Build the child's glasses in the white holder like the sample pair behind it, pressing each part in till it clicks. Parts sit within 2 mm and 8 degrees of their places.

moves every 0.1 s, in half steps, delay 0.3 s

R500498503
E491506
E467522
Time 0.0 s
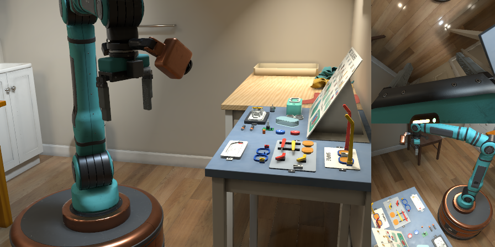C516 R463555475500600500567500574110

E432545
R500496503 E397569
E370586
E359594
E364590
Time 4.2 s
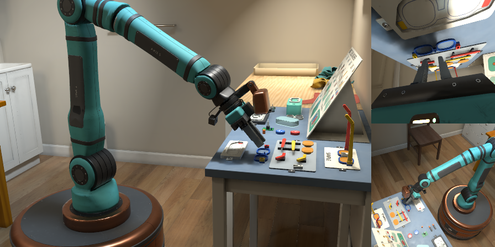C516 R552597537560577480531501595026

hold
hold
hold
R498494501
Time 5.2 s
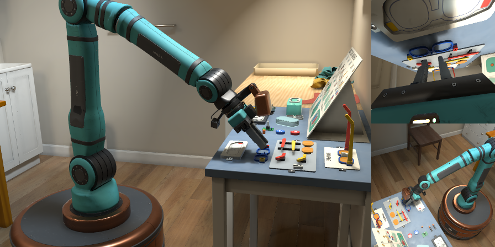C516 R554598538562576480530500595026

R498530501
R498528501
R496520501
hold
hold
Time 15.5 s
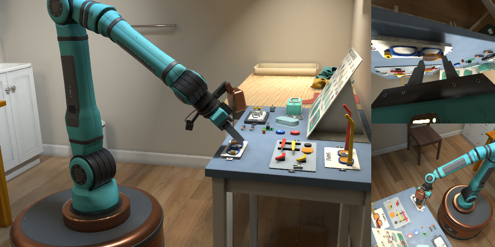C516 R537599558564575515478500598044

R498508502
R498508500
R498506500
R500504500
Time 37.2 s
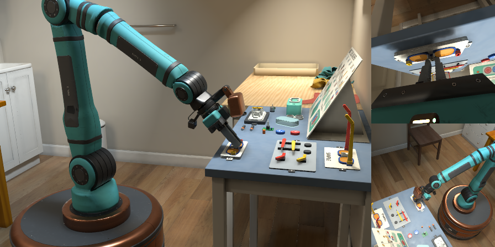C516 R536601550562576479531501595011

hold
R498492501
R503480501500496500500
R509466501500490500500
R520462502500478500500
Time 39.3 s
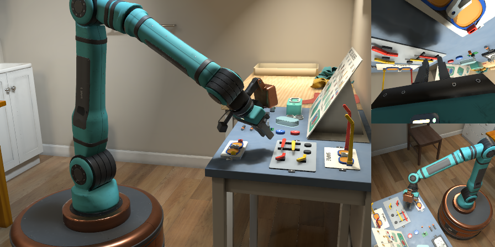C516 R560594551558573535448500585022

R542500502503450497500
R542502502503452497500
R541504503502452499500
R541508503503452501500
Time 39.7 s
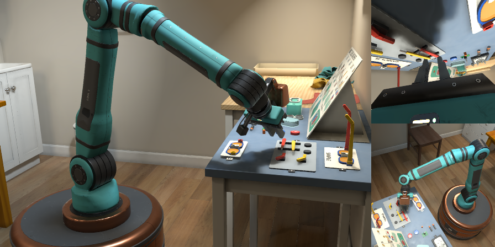C516 R567594551546573551426500567022

R537510504502454499500
R530512503502462499500
R520510502502474499500
R509504501502484499500
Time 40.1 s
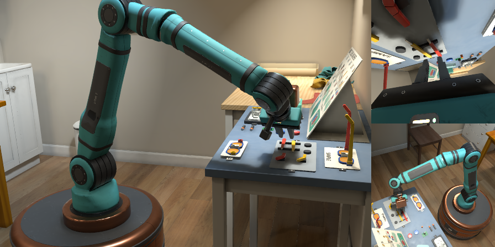C516 R574595552531572562410500545022

hold
hold
hold
R498508501
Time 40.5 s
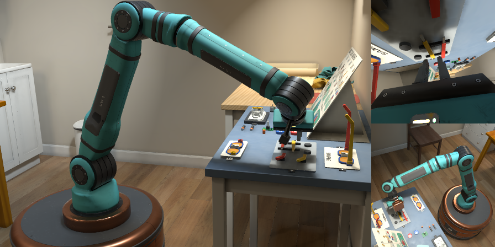C516 R579598552519571568404500528022

R498518501
R498526501
R498526501
hold
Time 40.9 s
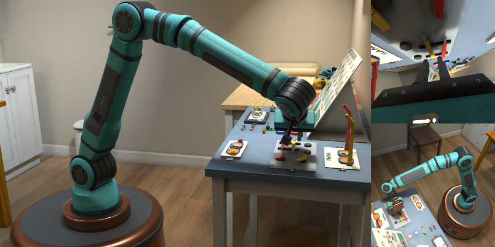C516 R579598552519571568404500526022

R498508499
hold
hold
hold
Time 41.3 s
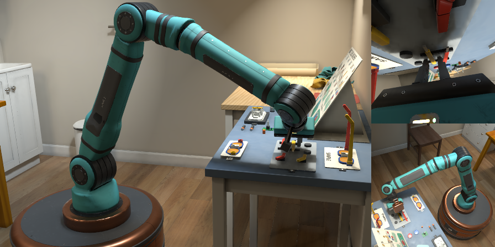C516 R579602552519571568404500526022

R498496501500500500478
hold
hold
hold
R498494501
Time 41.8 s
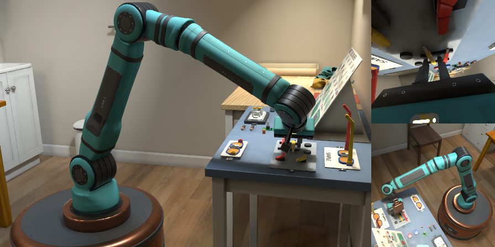C516 R579602552519571568404500526012

R498478501498500501500
R493460498496500501500
R481446493485502504500
R467444486471502508500
R456456483460502511500
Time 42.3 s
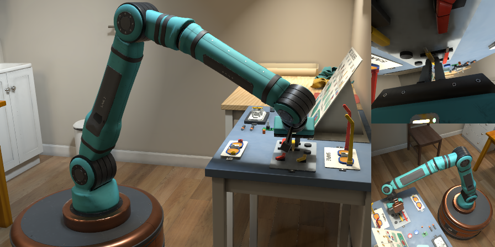C516 R579602552519571568404500526009

R451470481454500513500
R450482479454500513500
R450488477454500513500
R449488475452500514500
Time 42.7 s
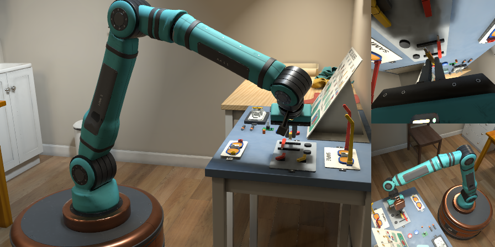C516 R575594550517579559404500527009

R448488477452502514500
R448488477452502516500
R448486478452502516500
R450486477452500514500
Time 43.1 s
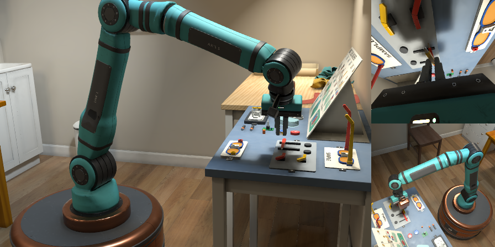C516 R567592546510593536404500528009

R449486477452500514500
R449488478454500514500
R449488477454502514500
R449490478454502514500
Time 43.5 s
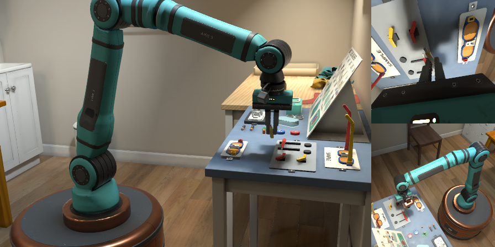C516 R559590543502599510404499529009

R449488478452502514500
R447488479452500515500
R448490481452500513500
R445494486452500513500
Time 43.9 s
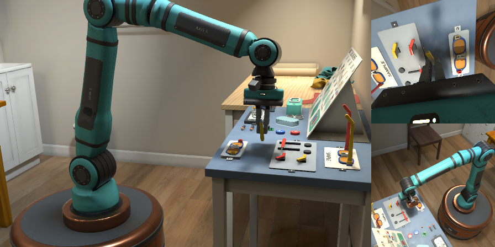C516 R551589539494599484404499529009

R443498491454502512500
R440506496454502514500
R442512502458502513500
R447514506466500511500
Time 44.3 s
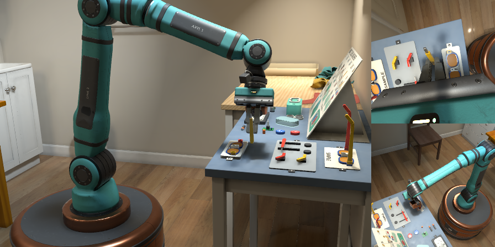C516 R543587536487590458405500530009

R461514508473500509500
R475508506
hold
hold
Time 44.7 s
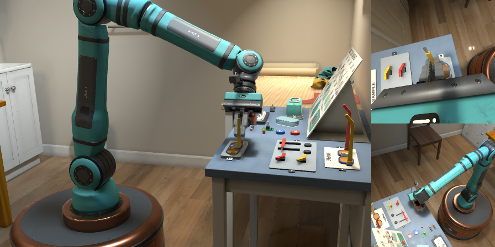C516 R533589535480576438405500530009

hold
R496500501
R496504501499502498500
R496508501
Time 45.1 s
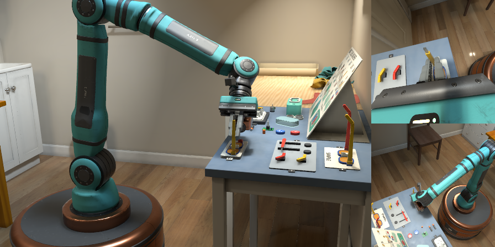C516 R531591536479571433405500530009

R498508501
R497510499
R497512499
hold
hold
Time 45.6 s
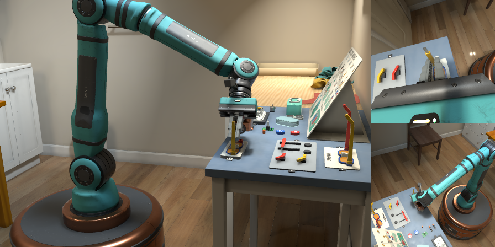C516 R530592536478571433405501531009

R498500501
hold
hold
R498506501502500499500
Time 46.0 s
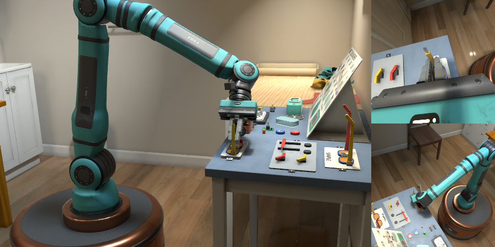C516 R530594536478571433405501531009

R497512499
R497520499504500499500
R497524499506500498500
R497526497
R497522499
R497514499504500499500
R498506501502500499500
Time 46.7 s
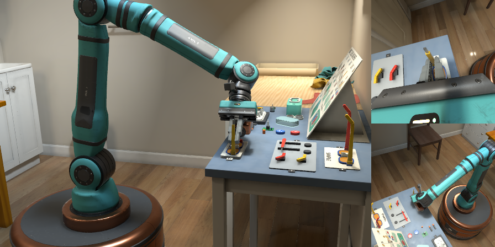C516 R530594536479571433405501531009

R498504501
hold
hold
R498498501502500499500
R498494501500500500500
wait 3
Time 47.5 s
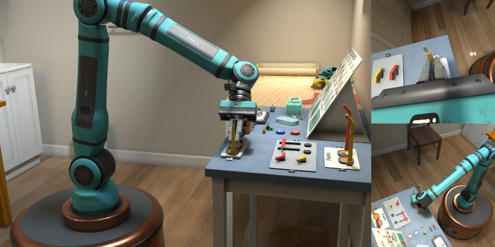C516 R530594536479571433405501531009

R498496501500500500511
R498498501
hold
R499498503
R503488516
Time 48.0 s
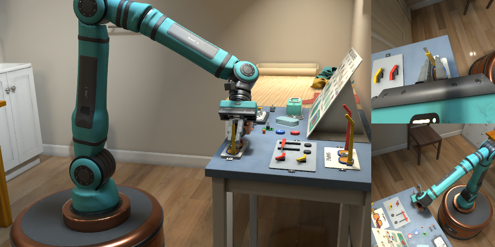C516 R530594536478571433405501531020

R510476530502500499500
R528466539513500496500
R542464537527500491500
R554472522538500488500
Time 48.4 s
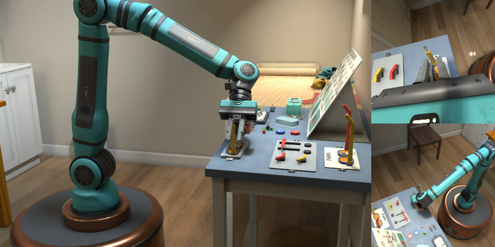C516 R531593537478571433405500531020

R555482507544498486500
R554492493546498485500
R553496487548498484500
R553500483548500485500
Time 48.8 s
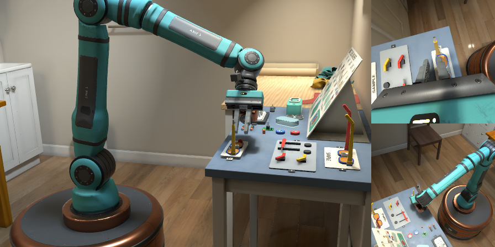C516 R538588543482581444405500531020

R551500482548500485500
R550504480548500485500
R550506478547500483500
R550506478547498483500
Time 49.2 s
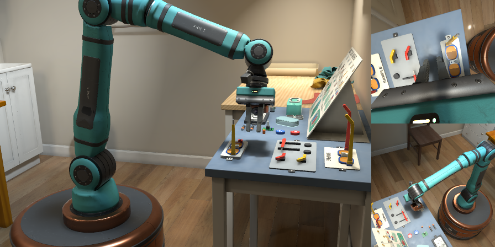C516 R547588541489594467405500531020

R550508478548498485500
R550506478546498485500
R549508476546500486500
R549508476546500486500
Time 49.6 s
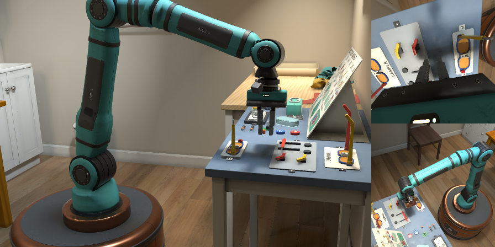C516 R555590537498600493405500530020

R549508476548500485500
R549510476548500485500
R549510476547500483500
R547510477547498483500
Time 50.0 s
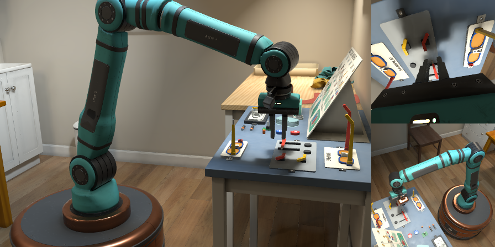C516 R564591533506598519405500530020

R547512477547498483500
R544516478546498486500
R542516479544500487500
R533514484536500489500
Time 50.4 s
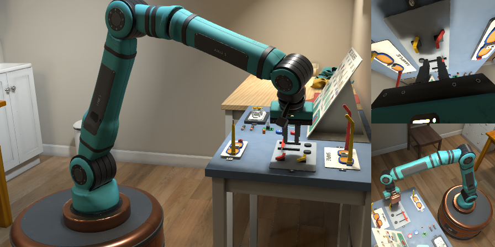C516 R572593530514588545404500529020

R524512489527500492500
R511506497515500495500
R504502499
hold
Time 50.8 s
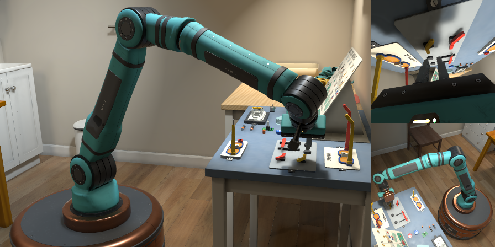C516 R579596526519574564404500529020

hold
hold
R498508501500502500500
R498518501
R500526500500504500500
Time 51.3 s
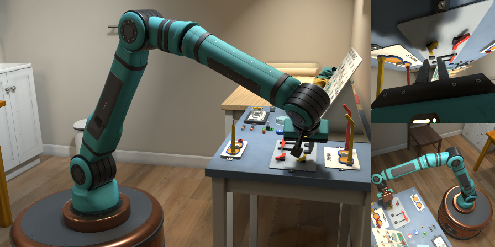C516 R580597526520571568404500529020

R500526500
R500518500
R498508501500502500500
hold
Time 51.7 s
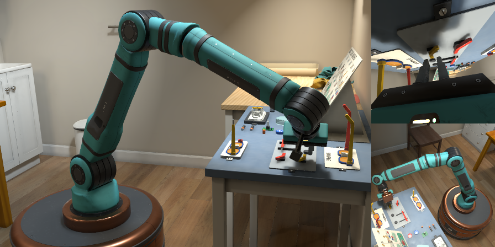C516 R580600526521571567405500530020

hold
hold
R498498501499500498480
hold
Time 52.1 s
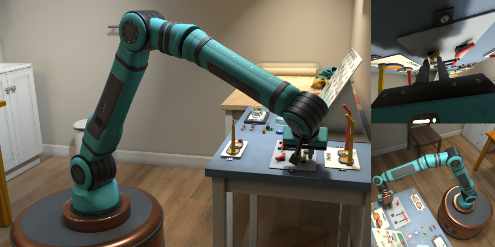C516 R580602526522571567405500531020

hold
R498498501500500500500
R498488501
R496468501
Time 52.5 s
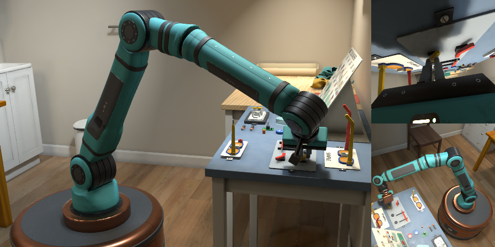C516 R580602526522571567405500531008

R488448502490500503500
R475434506479500507500
R461434509466500511500
R453444509458500514500
R451458510454500515500
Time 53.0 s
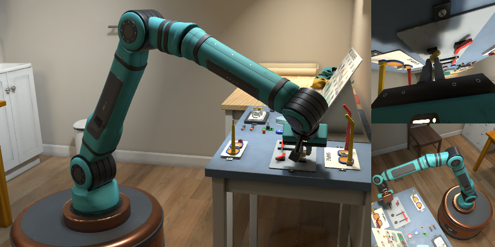C516 R580599526522571567405500531008

R449466511453500516500
R449470511453500516500
R449470511453500516500
R449470511453498516500
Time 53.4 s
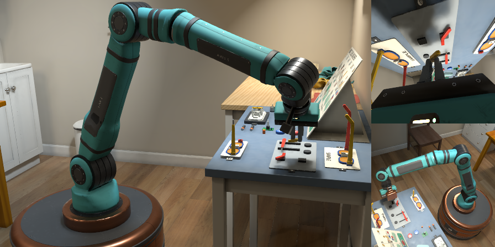C516 R573589527517585550405500531008

R449470511453500516500
R449468511452500516500
R447468511454500515500
R448468509454500515500
